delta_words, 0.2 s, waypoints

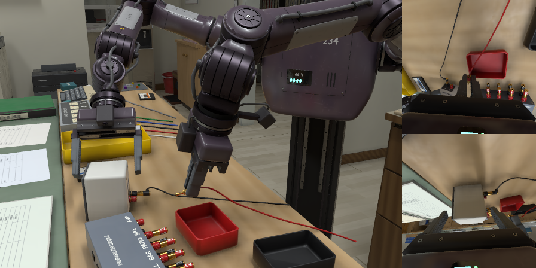R -177 290 646, 10 71 -70, 99 0 13, 102. L -15 288 571, -25 95 20, 19 25 -95, 8. Camera 368, 0 32 95, 100 0 0

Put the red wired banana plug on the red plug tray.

R left 4 up 38 away 29 tipaway 0 L right 14 down 5 near 19 tipnear 4 cw 1 tipright 4 close 8
